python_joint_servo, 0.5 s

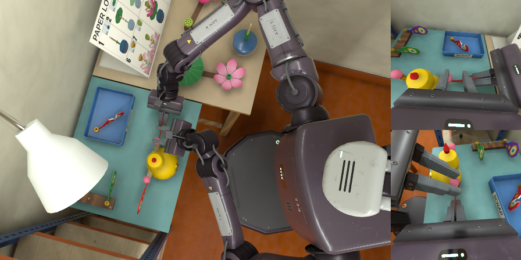R joints 63 86 -89 109 -34 20 -131, 446 -272 72, 29 63 -72, 91 -41 0, 2. L joints 42 -4 -80 90 3 -75 -120, 462 -235 111, 68 -31 -67, -41 -91 0, 32. Torso joints 724. Base. Camera 365 -63 1320, -2 -14 -99, -99 17 0
right.servo_j([1.101, 1.493, -1.554, 1.910, -0.589, 0.349, -2.290])
right.gripper.move(0.002)
left.servo_j([0.738, -0.061, -1.404, 1.575, 0.054, -1.313, -2.094])
left.gripper.move(0.032)
torso.move(0.724)
base.move(0.000, 0.000, 0.000)

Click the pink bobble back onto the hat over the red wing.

right.servo_j([1.102, 1.490, -1.553, 1.906, -0.591, 0.352, -2.290])
right.gripper.move(0.000)
left.servo_j([0.736, -0.056, -1.409, 1.567, 0.052, -1.302, -2.088])
